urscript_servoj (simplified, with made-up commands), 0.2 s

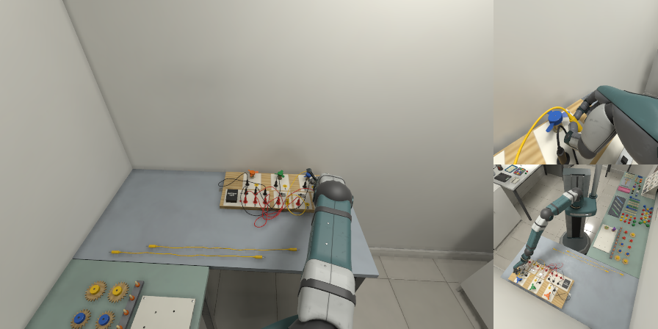R joints 41 80 56 -12 60, 698 -498 59, 72 7 -69, 9 -100 0, 1, tips 18 35 107, 19 56 108, 6 45 63. Torso joints 710. Base. Camera 20 141 873, 72 -29 -63, -37 -93 0
servoj([0.7082, 1.3876, 0.9777, -0.2130, 1.0555])
rq_move(253)
set_thumb([0.018, 0.035, 0.107])
set_index([0.019, 0.056, 0.108])
set_middle([0.006, 0.045, 0.063])
set_torso([0.710])
set_base([0.000, 0.000, 0.0000])

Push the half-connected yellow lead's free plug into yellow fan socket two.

servoj([0.7080, 1.3992, 0.9779, -0.2495, 1.0650])
rq_move(255)
set_thumb([0.019, 0.040, 0.105])
set_index([0.020, 0.051, 0.105])
set_base([0.000, 0.000, 0.0004])
